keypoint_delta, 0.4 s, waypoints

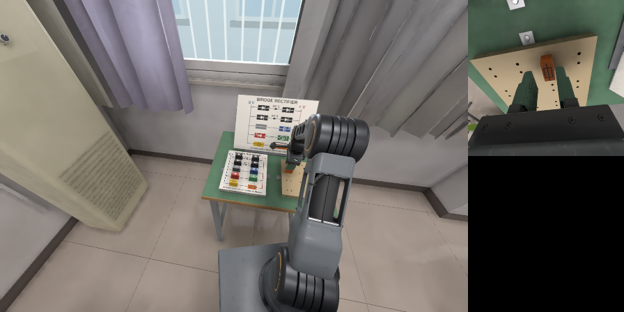R 273 626 527, 0 100 0, 17 0 98, 30. Base. Camera 1529, 0 73 68, 100 0 0

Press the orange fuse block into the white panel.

R507509503 B500500500
